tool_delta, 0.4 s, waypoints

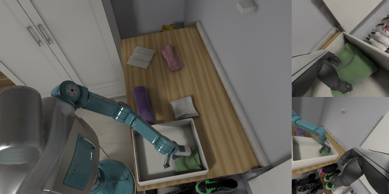R -17 883 -14, -7 95 32, 72 -17 67, 51, tips 15 14 124, 21 79 125, 4 80 125. L 82 1098 306, -6 100 -1, -99 -6 -14, 76, tips 15 -3 124, 21 -94 125, 4 -94 125. Base. Camera 1915, -9 84 54, 99 11 0

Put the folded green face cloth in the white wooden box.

R500500500500500500499t500500500i500500500m500500500 L500502502500500500509t500503500i500496500m500496500 B500500500
